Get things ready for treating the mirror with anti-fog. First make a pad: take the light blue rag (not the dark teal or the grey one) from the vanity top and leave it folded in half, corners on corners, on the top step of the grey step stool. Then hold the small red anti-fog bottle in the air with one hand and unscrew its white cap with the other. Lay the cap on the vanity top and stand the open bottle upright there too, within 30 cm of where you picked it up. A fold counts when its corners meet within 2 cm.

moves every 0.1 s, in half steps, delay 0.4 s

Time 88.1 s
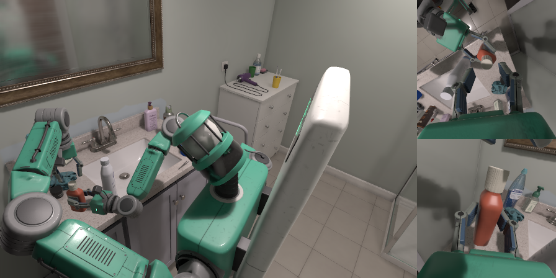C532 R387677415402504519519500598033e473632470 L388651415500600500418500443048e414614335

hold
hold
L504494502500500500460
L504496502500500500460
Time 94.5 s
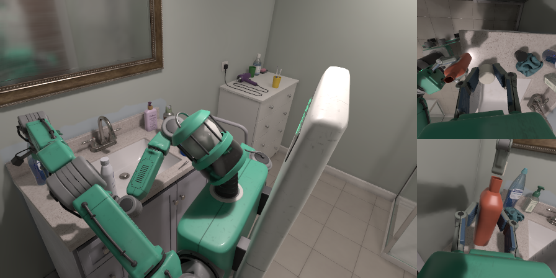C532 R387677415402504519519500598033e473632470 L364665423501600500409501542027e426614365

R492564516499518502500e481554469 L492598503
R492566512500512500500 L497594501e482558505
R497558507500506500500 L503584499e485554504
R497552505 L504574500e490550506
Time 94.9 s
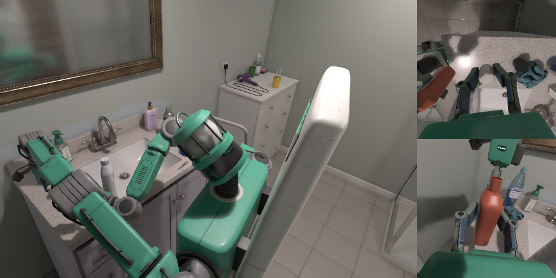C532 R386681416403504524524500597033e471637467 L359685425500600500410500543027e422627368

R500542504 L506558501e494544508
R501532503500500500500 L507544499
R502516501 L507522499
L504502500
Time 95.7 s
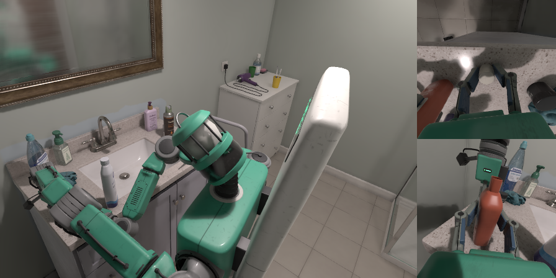C532 R384702419405503532532500595033e469650462 L358714426500600500410500543027e418639368

hold
hold
hold
hold
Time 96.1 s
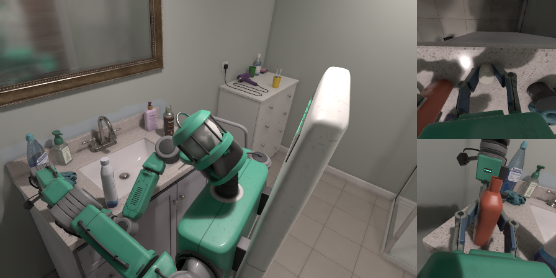C532 R384702419405503532532500595033e469650462 L358714426500600500410500543027e418639369

hold
hold
R505496498 L504492497
R523492493 L504470497
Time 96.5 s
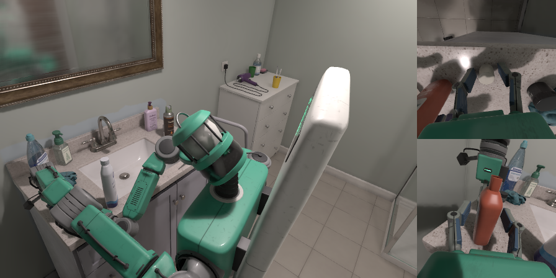C532 R384702419405503532532500595060e469650462 L358714426500600500410500543049e418639369

R542486487 L505444498
R552478485 L507424499
R554472484 L510418498
R554464484 L509412495
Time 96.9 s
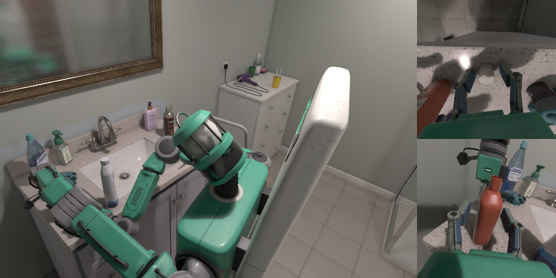C532 R385702418405504532532500595060e469650462 L358712426500600500410500543049e418638368

R557456483 L510408494
R557446483e505462503 L513404491
R555436482e507454499 L519404489
R552428483 L524406482
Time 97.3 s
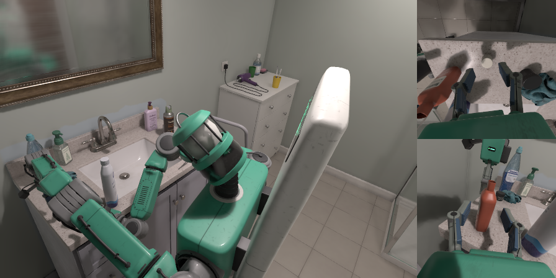C532 R397696414405504532532500595060e469645463 L358695426500600500410500543048e420628367

R547430485 L529410476
R530454492 L533410472e514446467
R512482497 L537420469
L525452481
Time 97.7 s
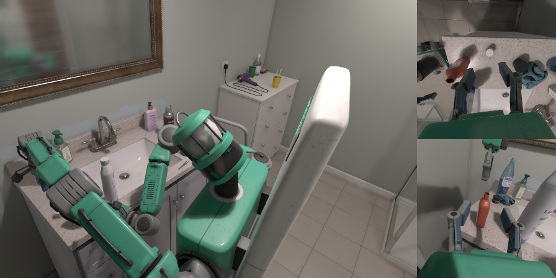C532 R409683410405504532532500595060e471636464 L361675423500600500410500543048e424617364

L512482494
L504498502
hold
hold
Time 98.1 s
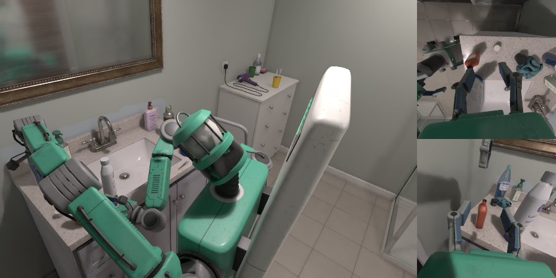C532 R412678409405503532532500595060e472633464 L367659417499600500410499543048e428604356

R504496502
hold
hold
hold
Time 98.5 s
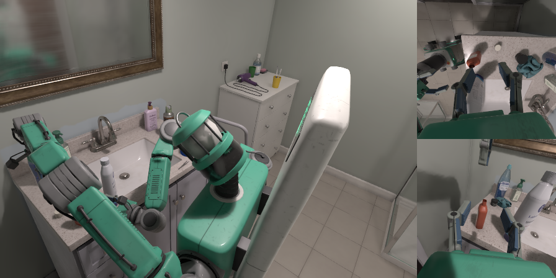C532 R412678409405503532532500595060e472633464 L367659417500600500410500543048e428604357

hold
hold
hold
hold
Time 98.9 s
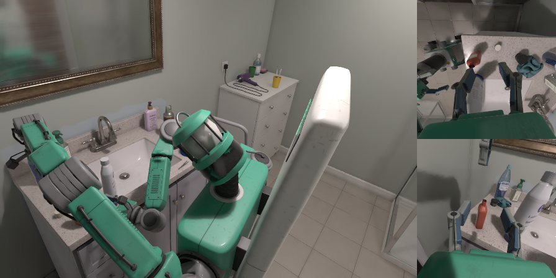C532 R412678409405503532532500595060e472633464 L367659417500600500410500543048e428604357

hold
hold
hold
hold
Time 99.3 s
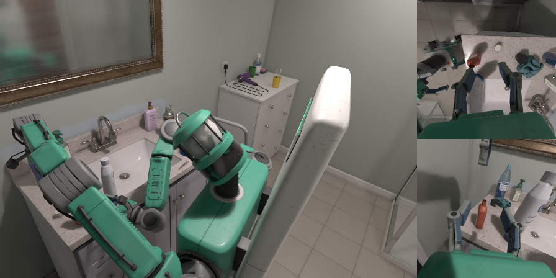C532 R412678409405503532532500595060e472633464 L367659417500600500410500543048e428604357

done
